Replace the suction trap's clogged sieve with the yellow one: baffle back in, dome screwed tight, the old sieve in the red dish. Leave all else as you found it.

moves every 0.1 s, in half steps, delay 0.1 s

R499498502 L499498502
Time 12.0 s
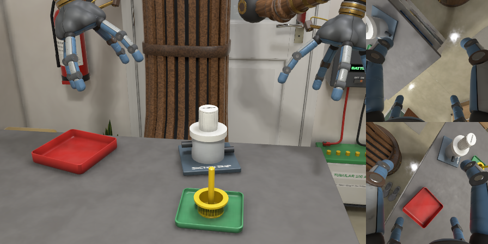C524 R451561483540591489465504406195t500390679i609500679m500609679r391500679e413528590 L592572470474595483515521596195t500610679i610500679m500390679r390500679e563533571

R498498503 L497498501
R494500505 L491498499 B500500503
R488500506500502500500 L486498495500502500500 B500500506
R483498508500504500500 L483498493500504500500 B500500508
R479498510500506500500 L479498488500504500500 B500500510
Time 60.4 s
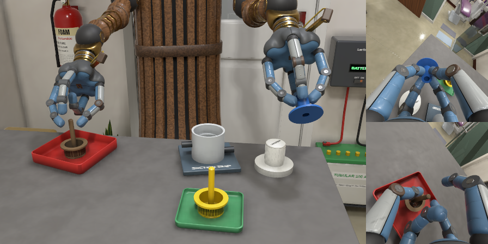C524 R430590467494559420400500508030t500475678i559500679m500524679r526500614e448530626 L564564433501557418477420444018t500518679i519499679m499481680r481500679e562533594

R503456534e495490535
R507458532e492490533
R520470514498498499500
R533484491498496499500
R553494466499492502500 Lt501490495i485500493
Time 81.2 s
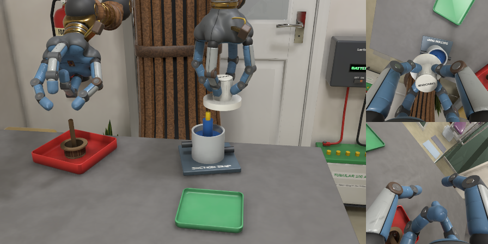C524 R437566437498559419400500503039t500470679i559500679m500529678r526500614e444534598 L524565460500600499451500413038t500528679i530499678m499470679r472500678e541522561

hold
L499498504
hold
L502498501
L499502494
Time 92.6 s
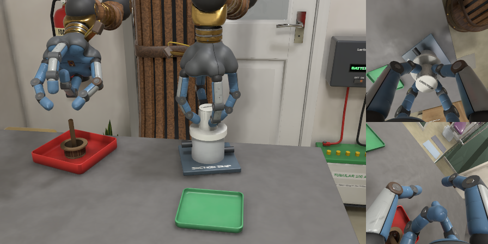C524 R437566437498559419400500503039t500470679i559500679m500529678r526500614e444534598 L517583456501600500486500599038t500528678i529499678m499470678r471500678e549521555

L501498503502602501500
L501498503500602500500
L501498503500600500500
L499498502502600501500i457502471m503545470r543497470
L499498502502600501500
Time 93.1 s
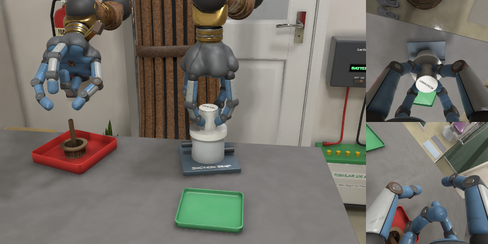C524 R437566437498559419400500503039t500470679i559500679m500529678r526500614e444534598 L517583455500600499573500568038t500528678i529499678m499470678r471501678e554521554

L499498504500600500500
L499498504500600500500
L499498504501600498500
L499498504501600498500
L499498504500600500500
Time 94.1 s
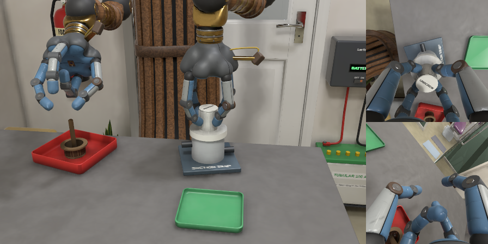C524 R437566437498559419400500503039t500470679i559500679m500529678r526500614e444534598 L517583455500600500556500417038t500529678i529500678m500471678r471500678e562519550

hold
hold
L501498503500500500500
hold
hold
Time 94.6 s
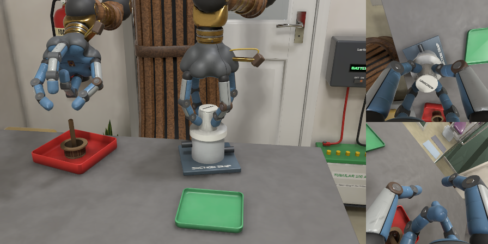C524 R437566437498559419400500503039t500470679i559500679m500529678r526500614e444534598 L517583455500600500549500413038t500528678i529500678m500471678r471500678e563518549

hold
L501498503500500500500
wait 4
L499498504500494500500t500484492i476501488m502524488r524498487
L501498506500490500500t500501500i499500500m500501500r501500500
L501498506500490500500i501500500m500499500r499500500
L501498506500490500500t500501500m500498500r499500500
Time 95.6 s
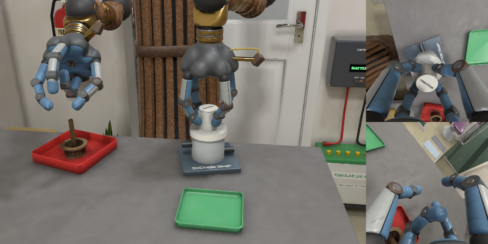C524 R437566437498559419400500503039t500470679i559500679m500529678r526500614e444534598 L517583455500600500551500414040t500530678i530501679m500470679r471500679e563518549

L501498503500486500500t500500499i501499499m500498499r499500499
L501500503500480500500t500501499i502499499m500498499r498500499
L501498503500462500500t500504499i505499499m500495500r495499499
L501498503500442500500t500505500i505499500r495499500
L501498503498422499500t500505501i503500501
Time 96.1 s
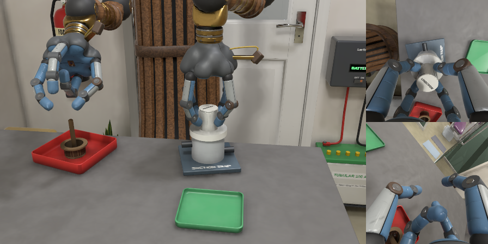C524 R437566437498559419400500503039t500470679i559500679m500529678r526500614e444534598 L517583456500600500570500429049t500535678i535500678m500466678r466500678e562519550

L502498501500408500500t500501501r498500501
L502498501500402500500
L503500502500402500500
L501500503500404500500
L501498503500402500500
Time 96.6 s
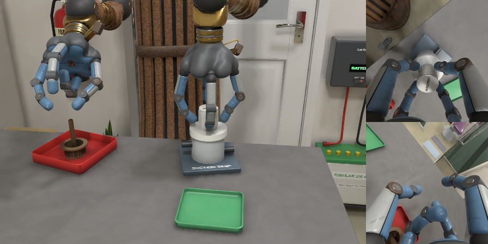C524 R437566437498559419400500503039t500470679i559500679m500529678r526500614e444534598 L517583456500600500599500510053t500537679i537500679m500464679r463500679e558520552

L501498503500402500500
L502498501500402500500
L501498503500404500500
L501498503500404500500
L501498503500402500500
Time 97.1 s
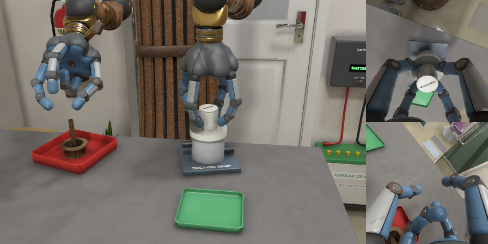C524 R437566437498559419400500503039t500470679i559500679m500529678r526500614e444534598 L517583456500600500551500586053t500537679i537500679m500464679r463500679e553520554

L503498502500402500500
L501500503500402500500
L501498503500402500500
L502498501500404500500
L502498501500404500500
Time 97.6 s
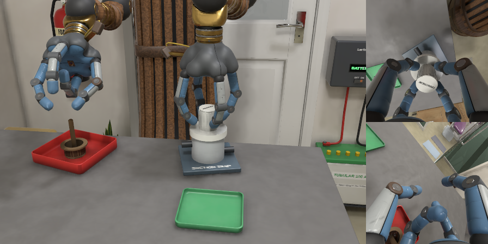C524 R437566437498559419400500503039t500470679i559500679m500529678r526500614e444534598 L517583456500600500460500591053t500537679i537500679m500464679r463500679e549521555

L501498503498402499500
L502498504498406499500
L502498504500418500500
L501498503500434500500
L502498501500452500500
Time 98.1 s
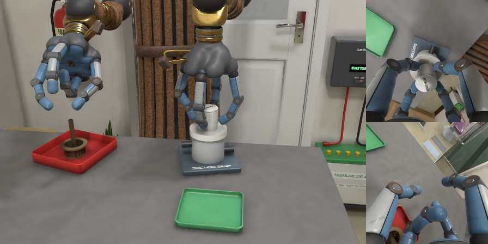C524 R437566437498559419400500503039t500470679i559500679m500529678r526500614e444534598 L517583456500600500404500529053t500537679i537500679m500464679r463500679e545521556

L502500501500472500500
L502498501500488500500
L501498503
hold
hold
Lt500495500i494500500m500505500r505500500
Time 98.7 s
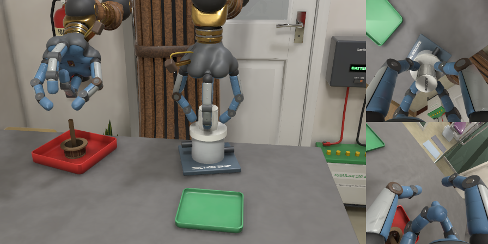C524 R437566437498559419400500503039t500470679i559500679m500529678r526500614e444534598 L517583456500600500401500511053t500537679i537500679m500464679r463500679e543520556

hold
Lt500495500i494500500r505500500
Lt500495500i494500500m500505500r506500500
Lt500495500i499500499m499500500r505500500
Lt500499500r502500500
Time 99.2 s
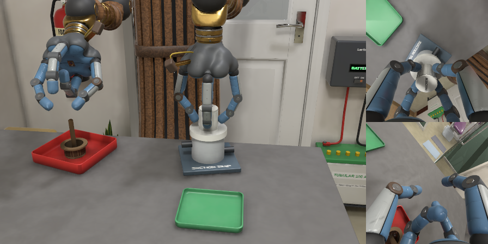C524 R437566437498559419400500503039t500470679i559500679m500529678r526500614e444534598 L517583455500600500401500511043t500530679i531500680m500468679r469500679e543520556

Lt500489494i482500491m500517492r516500492
Lt500480489i467500483m500532483r529500483
L503498502500512500500t500476486i462500478m500537478r535500478
L503498502500538500500t500474485i460499475m501539476r537500476
L502498504500564500500t500472482i457499471m502542472r541499472
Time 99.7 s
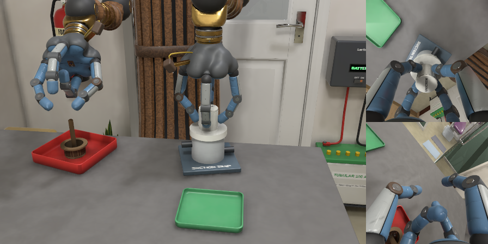C524 R437566437498559419400500503039t500470679i559500679m500529678r526500614e444534598 L517583455500600500401500515039t500528678i529501678m499469678r471500678e544520556

L502496504499584502500t500471481i456499470m502544470r543499470
L503496502499594502500
L502496501500598500500t500471482
L502496501500598500500
L502496501500598500500
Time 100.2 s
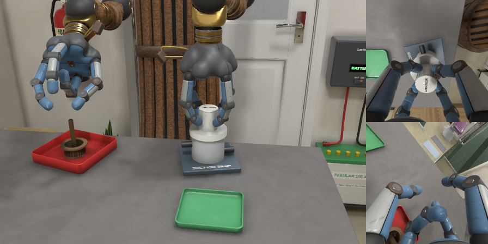C524 R437566437498559419400500503039t500470679i559500679m500529678r526500614e444534598 L517583456501600500448500586038t500527678i529501678m499469678r471500678e547521556

L502496501500598500500
L500498500502598501500
L500498500502598501500
L500500500500598500500i456498470m503544470
L499500502500598500500
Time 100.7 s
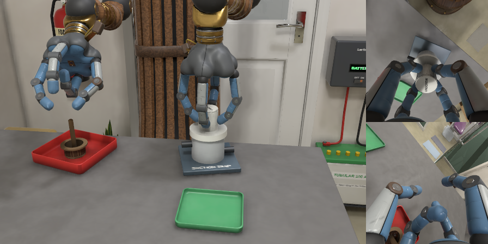C524 R437566437498559419400500503039t500470679i559500679m500529678r526500614e444534598 L517584456500600500539500592038t500527678i529501678m499469678r471500678e552521554

L499502502500598500500
L499502502500598500500
L499502502500588500500
L498502503500574500500
L496502502500560500500
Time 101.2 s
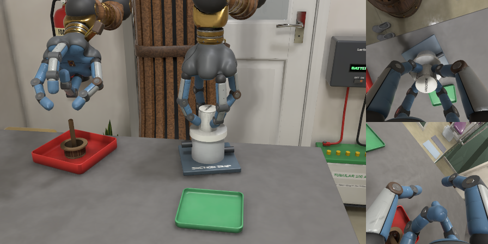C524 R437566437498559419400500503039t500470679i559500679m500529678r526500614e444534598 L517584455500600500596500528038t500527678i529501678m499469678r471500678e556520553

L496502502500548500500i456497470m504544470
L498502503500536500500
L497502505500526500500
L497502505500522500500
L497502505500524500500
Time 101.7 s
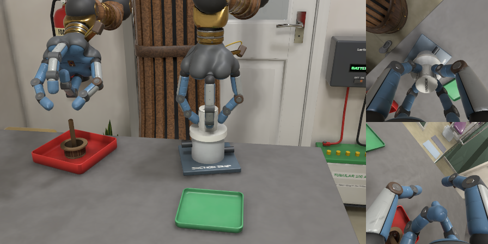C524 R437566437498559419400500503039t500470679i559500679m500529678r526500614e444534598 L517584455500600500600500491038t500527678i529500678m498469678r471501678e558520552

L497502505500524500500m506544470r543496470
L497502505500524500500
L495502504500524500500i457501470m508544469r543494470
L495502504500522500500
L497502505500524500500
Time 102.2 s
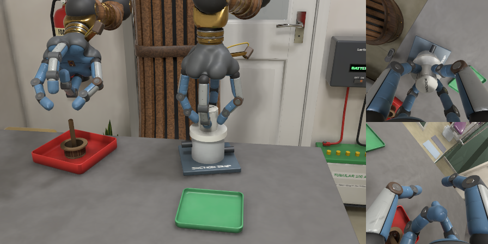C524 R437566437498559419400500503039t500470679i559500679m500529678r526500614e444534598 L517584455500600500595500470038t500527678i529499678m497470678r471502678e559520551

L497502505500524500500m509544470r543493470
L497502505500524500500
L497502505500524500500
L497502505500520500500t499472482i457503470m510544470r543492470
L497502505500514500500
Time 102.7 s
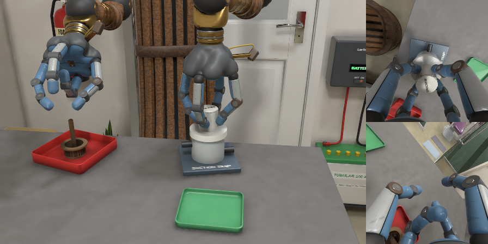C524 R437566437498559419400500503039t500470679i559500679m500529678r526500614e444534598 L518584455500600500587500451038t500527678i528497678m496469678r471504678e560519551

L497502505500512500500i457506470m512545468r542489470
L497502505500512500500
L497502505500510500500t499472483i457508470m513545468r542487470
L497502505500510500500
L501498503500498500500t499472483i456509470m514545468r542485470
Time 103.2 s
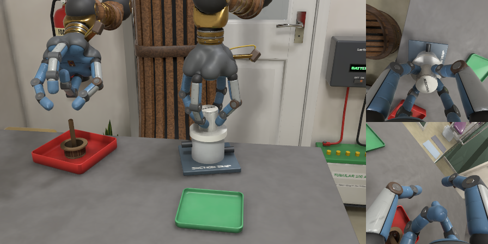C524 R437566437498559419400500503039t500470679i559500679m500529678r526500614e444534598 L517584455500600499583500445038t500527677i528496678m495470678r471505678e560519551

hold
Lt499473483i456511469m515544469r542485470
Lt499473483i457511471r542485470
hold
Lt499483491i472507485m506531483r529493484
Lt500497499i495501498m502506498r505498498
L501496503t500501500i501500500m500499500r499500500
Lt500501500i501500500r499499500
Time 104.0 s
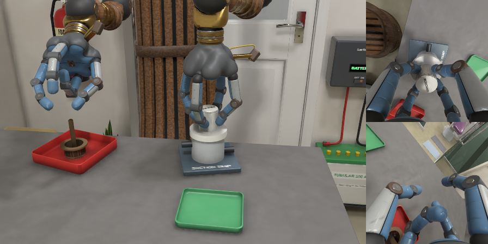C524 R437566437498559419400500503039t500470679i559500679m500529678r526500614e444534598 L517584455500600500585500448039t500528678i529497678m496469678r471505678e560519551

L501496503t500501499i501500499m501498499r499499499
Lt500502499i502500499r499499499
L501488503t500508500i508502500m502493500r493497500
L502470501t500515500i514503500m503487501r485496500
L502456501497502501500t500518501i518503501m503483501r481496501
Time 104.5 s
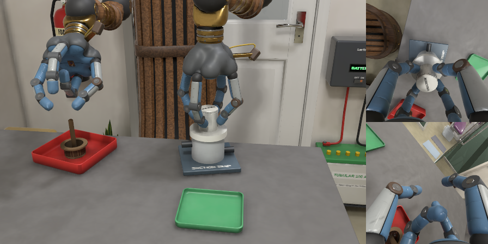C524 R437566437498559419400500503039t500470679i559500679m500529678r526500614e444534598 L517583455500600500584500446047t500532678i533496678m496466678r467504678e560519551

L502452504494500501500t500518501i519502501m502481501r481498501
L503454507489500502500t500515500i517501500m501483500r484499500
L504460508478500507500t500510500m501490500r490500500
L508466513470500508500
L515470520467500509500
